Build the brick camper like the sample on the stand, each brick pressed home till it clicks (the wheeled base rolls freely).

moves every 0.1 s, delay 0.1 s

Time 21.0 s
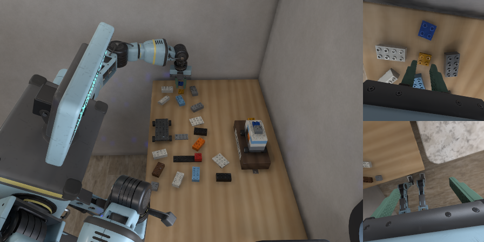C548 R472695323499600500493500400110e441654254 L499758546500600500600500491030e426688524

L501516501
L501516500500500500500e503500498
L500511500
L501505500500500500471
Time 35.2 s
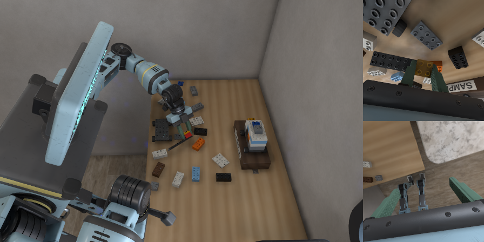C548 R472695323500600500493500400110e441654254 L507755456529590467582494557031e432691522

L511496479522509507500
L511499479522509508500
L511502479522509509500
L511504479522509509500
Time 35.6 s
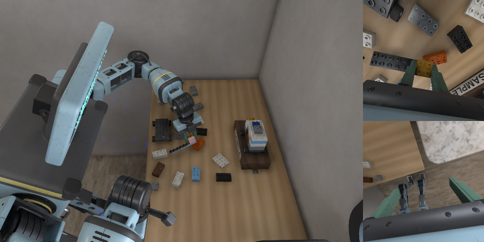C548 R472695323499600500493500400110e441654254 L512753448516599495590487541031e454693510

L511506479522508510500
L510507480521507510500e540498447
L508510483521507511500
L506511487520506511500e527498449
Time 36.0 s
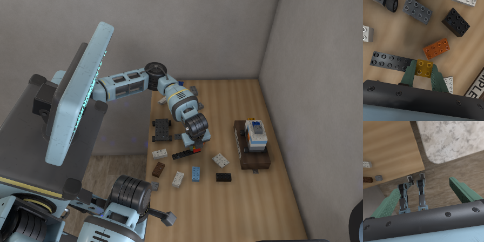C548 R472695323499600500493500400110e441654254 L516755439502597526596490526031e473694489

L503511492517505510500e520494457
L502509497513503507500e513493468
L500505500507502504500e506496483
hold
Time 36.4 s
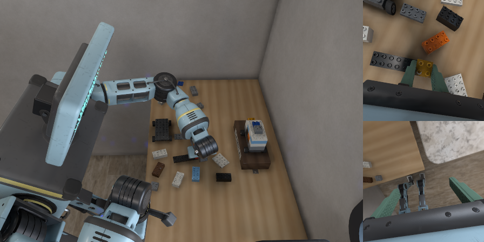C548 R472695323499600500493500400110e441654254 L518760435492586551598499518031e483692470

L500500500
hold
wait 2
L500504500
L500507500e501498498
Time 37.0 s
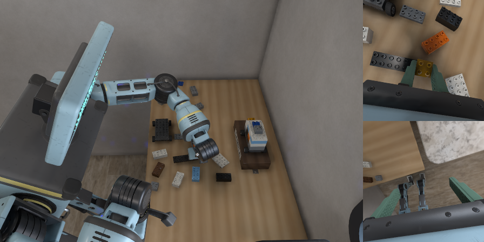C548 R472695323499600500493500400110e441654254 L518760435491585552599500517031e483692469

L500507500e502495496
L500504500500500500515e501495498
Le501497498
hold
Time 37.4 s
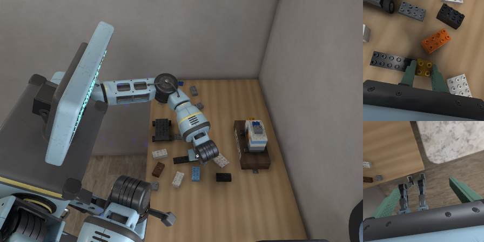C548 R472695323500600500493500400110e441654254 L518763435491585552599500517033e483690468

hold
L500498500
L500489500
L500481500500501500500e500484503
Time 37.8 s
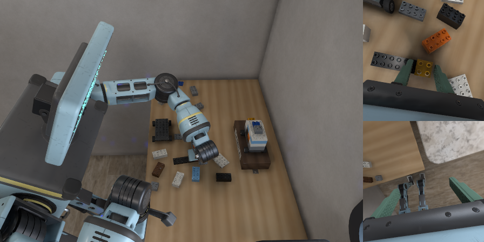C548 R472695323499600500493500400110e441654254 L518762435491585552599500517046e483690468

L499482500499509503500e501478501
L498488500498518507500
L497492500497523508500
L494494500497524508494
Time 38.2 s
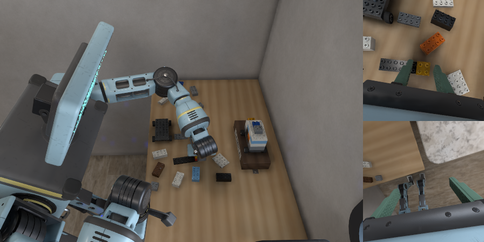C548 R472695323499600500493500400110e441654254 L518756435494585552600505503046e483683469

L493495500496524508500
L492496499495524508500
L492496499494523507500
L491497498493523507495
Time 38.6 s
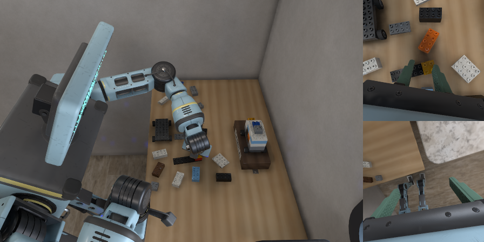C548 R472695323499600500493500400110e441654254 L515753435502588547593516466040e481680474

L490498498493523507500
L490499498492523507500
L490499498491523507500
L490500498490522508494
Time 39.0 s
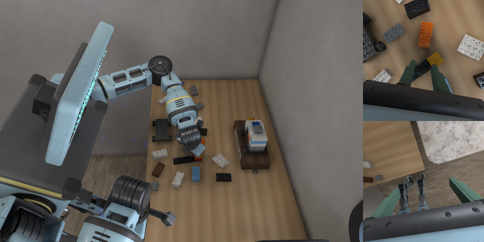C548 R472695323499600500493500400110e441654254 L511752434507593535573519435035e478679482

L490500497490522507500e489498518
L489501497489522507500
L489501497488522507500
L490502497488521506500
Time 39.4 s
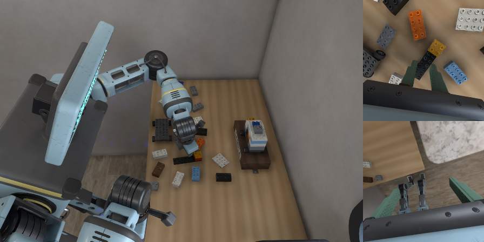C548 R472695323499600500493500400110e441654254 L506752432506598518545514412029e473679491

L493502497489517505500
L496502497491513504500
L498502498495507503500
hold
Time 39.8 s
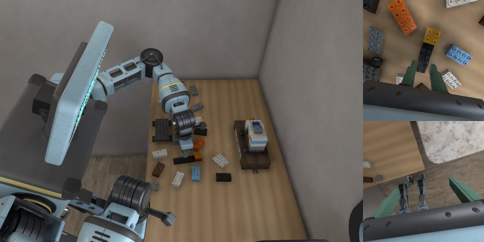C548 R472695323499600500493500400110e441654254 L503753431501600501519501402029e468681498

L500500500
hold
L500502500
L500511500
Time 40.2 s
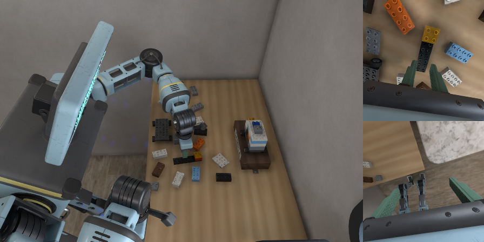C548 R472695323499600500493500400110e441654254 L503753431500600500518500402029e467681498

L500520499500501500500
L500525499
L500525500
L500517500e503505496
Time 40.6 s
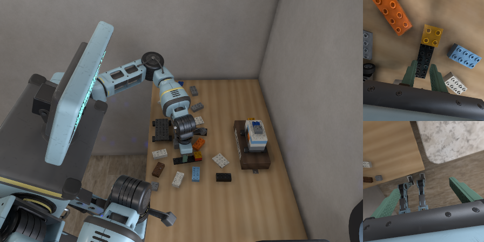C548 R472695323499600500493500400110e441654254 L503762431500600500517500401029e468685497

L500508500500500500471
hold
hold
hold
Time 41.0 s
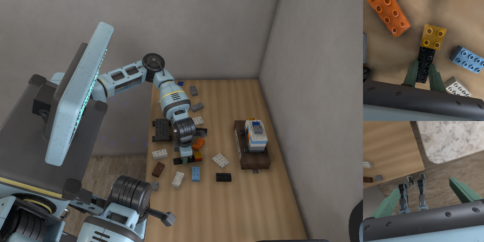C548 R472695323500600500493500400110e441654254 L503765431500600500517500401025e469686496

L499500500
L499494500
L500485501500498500500
L499475503500490500500
L496469506500481500500
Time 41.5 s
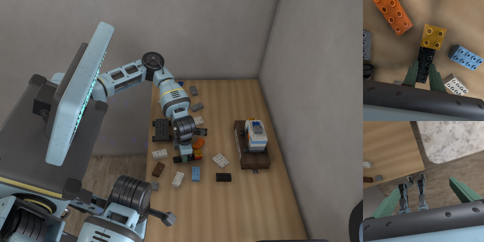C548 R472695323499600500493500400110e441654254 L503761431500600500520500402025e468685497

L491468513500476500500
L488471521501474500500
L484479528500474500500
L482487532500475501500e470494527
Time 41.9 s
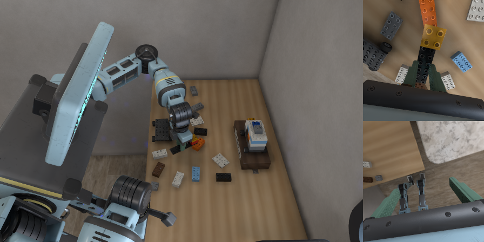C548 R472695323499600500493500400110e441654254 L498748438501600500553500415025e463680503

L480494534500475501500e468497525
L480498535501475500500
L480502535501475500500
L480505535500475500500
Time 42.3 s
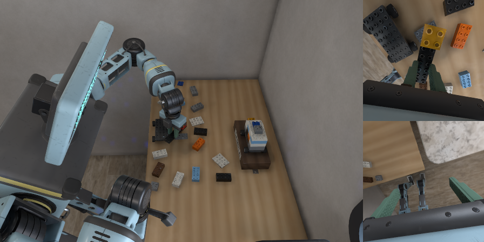C548 R472695323499600500493500400110e441654254 L490745453500600500581500442025e448679514

L480507535500475500500
L480509534500475500500
L482511531500475501500
L485511528500475501500
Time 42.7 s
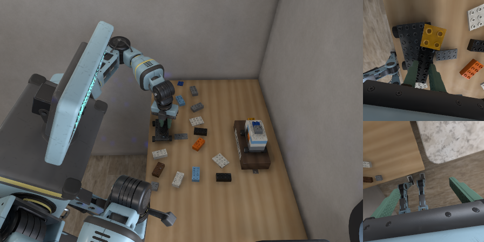C548 R472695323499600500493500400110e441654254 L481749468500600500597500477025e430682523

L488511521500479500500
L492509513501484500500
L496505506501491500500
hold
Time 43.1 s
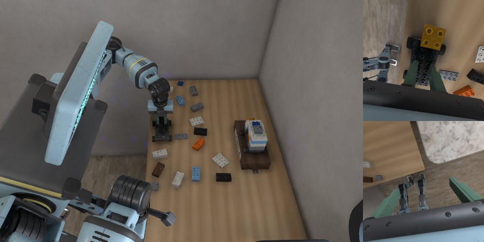C548 R472695323499600500493500400110e441654254 L476753476500600500600500505025e420684526

hold
hold
L501505500500501500500
L501509500500502500500
L500508501
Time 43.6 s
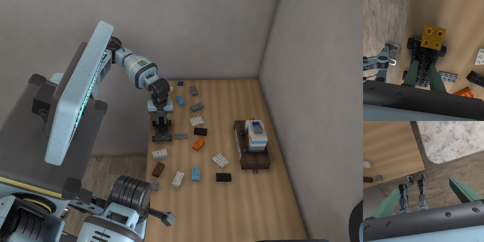C548 R472695323499600500493500400110e441654254 L476754476500600500600500506025e419684526

L499506501
L499507500
L499510500
L499512500500500501500
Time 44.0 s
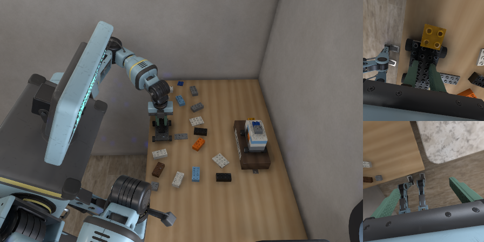C548 R472695323500600500493500400110e441654254 L476756476500600500600500504025e420684526

L499515501
L498517502499500502500
L498519502
L498522502
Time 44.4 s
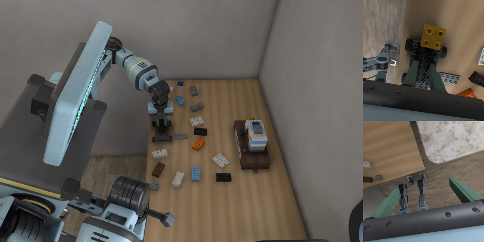C548 R472695323500600500493500400110e441654254 L476756475500600500600500504025e420684526

L498524502
hold
L502502502500500500500
hold
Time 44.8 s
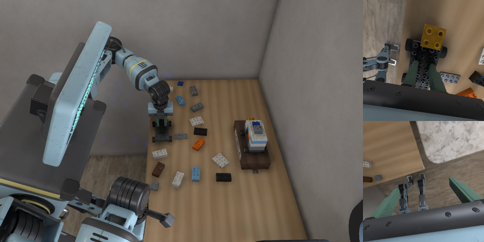C548 R471695322500600500493500400110e441654254 L476756475500600499600500504025e420684526

hold
R499500499
hold
hold
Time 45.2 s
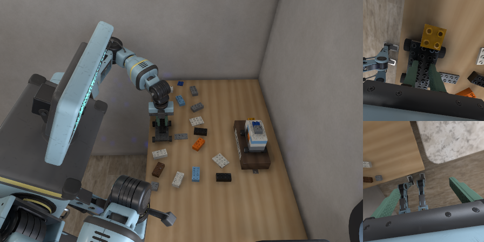C548 R472695323500600500493500400110e441654254 L477756475501600499600499504025e420684526

hold
L498502501500500501500
L496502501
L496500501
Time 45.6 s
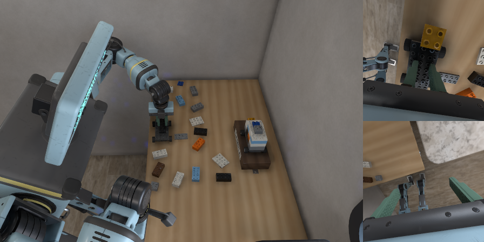C548 R472695323499600500493500400110e441654254 L477756476500600499600500504025e420684526

L497499501501500501500
L499498500
hold
hold
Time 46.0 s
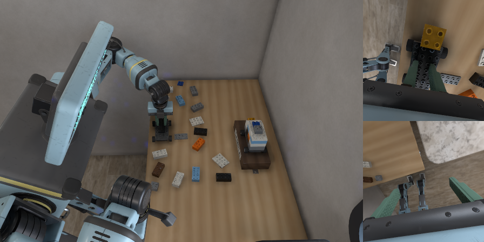C548 R472695323499600500493500400110e441654254 L476756476499600500600501505025e420684526

hold
L501501499
L501502499
L500504500
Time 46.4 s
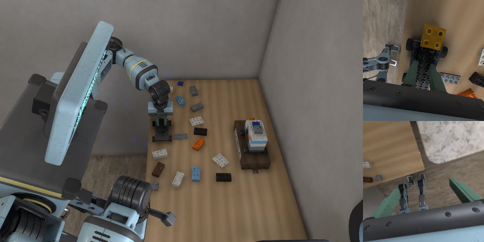C548 R472695323499600500493500400110e441654254 L476756476499600500600501504025e420684526

L500505501
L500507501
L500511500500500501500
L499513500
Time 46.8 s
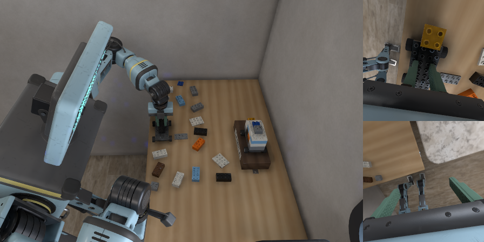C548 R472695323500600500493500400110e441654254 L476756475500600500600500504025e420684526

L499515501
L499518502
L499520502500500502500
L499520502
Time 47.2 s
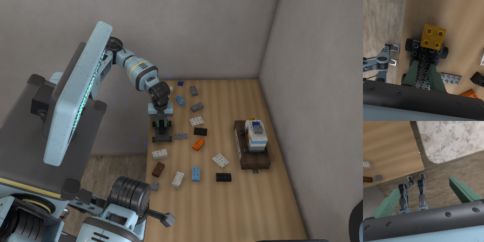C548 R472695323500600500493500400110e441654254 L476757475500600500600500504025e421684526

L498522502
L498522503
hold
hold
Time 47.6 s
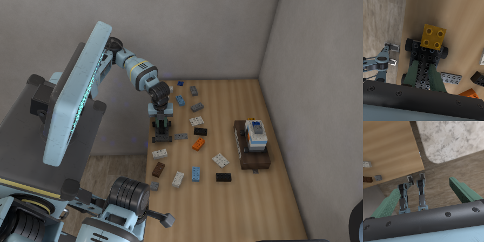C548 R471695322500600500493500400110e441654254 L476757475500600500600500504025e421684526

hold
hold
L499511503
L500502504500500501513
L500500503
